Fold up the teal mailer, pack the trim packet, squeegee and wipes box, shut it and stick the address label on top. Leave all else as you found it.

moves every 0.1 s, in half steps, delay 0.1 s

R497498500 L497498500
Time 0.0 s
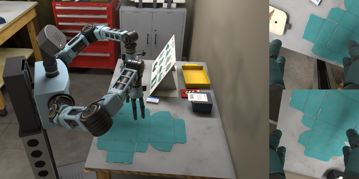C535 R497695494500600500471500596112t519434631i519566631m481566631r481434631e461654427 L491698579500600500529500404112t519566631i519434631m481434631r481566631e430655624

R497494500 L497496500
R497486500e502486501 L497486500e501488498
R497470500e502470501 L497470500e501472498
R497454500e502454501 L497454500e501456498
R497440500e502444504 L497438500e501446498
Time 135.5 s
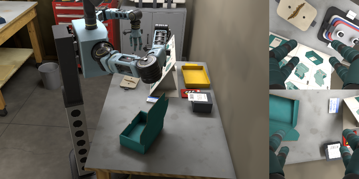C535 R531679560500600500526500596102t518441631i519559631m481559631r481441631e511636483 L498697666500600500466500594059t519538631i519462631m481463631r481538631e438654709

B515506559
B514505552
B511505543
B509504535
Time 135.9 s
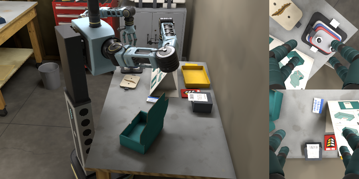C535 R538679582500600500510500600102t518441631i519559631m481559631r481441631e532636504 L487697682500600500451500587059t519538631i519462631m481463631r481538631e421654714

B507503526
B505502517
B502501508
hold
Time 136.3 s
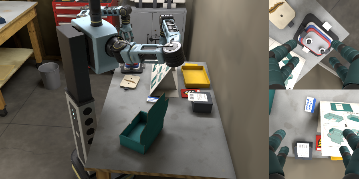C535 R540679592500600500503500600102t518441631i519559631m481559631r481441631e540636516 L482697688500600500445500583059t519538631i519462631m481463631r481538631e412654715

hold
hold
hold
hold
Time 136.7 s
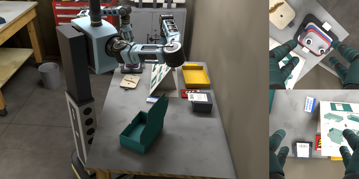C535 R540679592500600500503500600102t518441631i519559631m481559631r481441631e541636516 L482696687500600501445500583059t519538631i519462631m481463631r481538631e412654715

R545496488
R592494475
R630492463500498500500
R645496460
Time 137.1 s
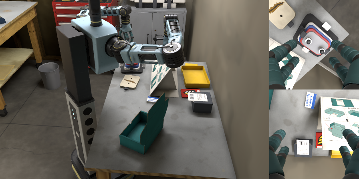C535 R548678590500600500503500600102t518441631i519559631m481559631r481441631e540637515 L482697688500600500445500583059t519538631i519462631m481463631r481538631e412654715

R648516476
R644536496
R640556515e527504554
R634568526e529502566
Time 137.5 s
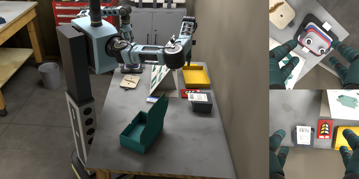C535 R571681587498600500502500600102t518441631i519559631m481559631r481441631e541639517 L482696687500600501445500583059t519538631i519462631m481463631r481538631e412654715

R612584537e530510574
R583602545
R556620555
R535632560
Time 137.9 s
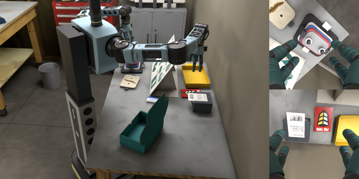C535 R588695593498600500502500600102t518441631i519559631m481559631r481441631e546640528 L482697687500600501445500583059t519538631i519462631m481463631r481538631e412654715

R511640557
R488644548
R457640536e504548528
R438628524e501538513
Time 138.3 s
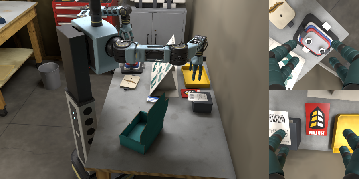C535 R591717602499600499502501600102t518441631i519559631m481559631r481441631e549648538 L482697688500600501445500583059t519538631i519462631m481463631r481538631e412654715

R445590515e499528504
R464550506
R484520501
hold
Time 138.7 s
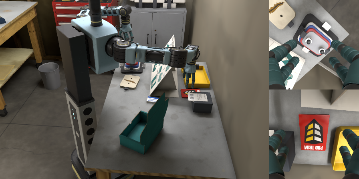C535 R583731604500600500502500600102t518441631i519559631m481559631r481441631e549653539 L482697687500600500445500583059t519538631i519462631m481463631r481538631e412654715

hold
hold
R496522499501502498500
R494544498500504500500
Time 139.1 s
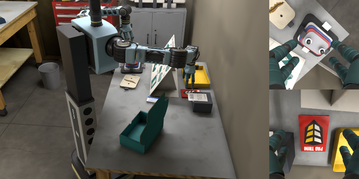C535 R583731604500600500502500600102t518441631i519559631m481559631r481441631e549653539 L482697687500600500445500583059t519538631i519462631m481463631r481538631e412654715

R491564496500504500500
R491570496500504500500
R492564497
R495554496
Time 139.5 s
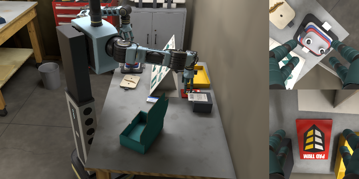C535 R582741604500600500504500600102t518441631i519559631m481559631r481441631e549657541 L482697687500600500445500583059t519538631i519462631m481463631r481538631e412654715

R497544498
R497542498
R498540499
R498540499
